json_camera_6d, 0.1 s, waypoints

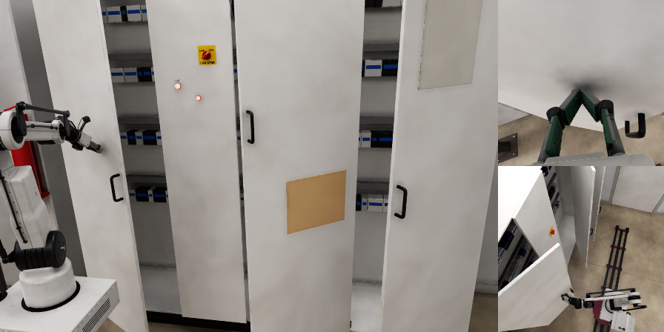R -710 -74 1865, 34 36 87, 91 9 -40, 0. Base. Camera 1695, -4 -95 -31
{"arm": {"position": [-0.710, -0.074, 1.865], "rotation": [0.223, -0.930, 0.294, 0.912, 0.092, -0.400], "gripper": 0.000}, "base": [0.000, 0.000, 0.000]}

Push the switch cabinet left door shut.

{"arm": {"position": [-0.673, -0.089, 1.904], "rotation": [0.188, -0.935, 0.301, 0.933, 0.074, -0.353], "gripper": 0.000}, "base": [0.000, 0.000, 0.000]}
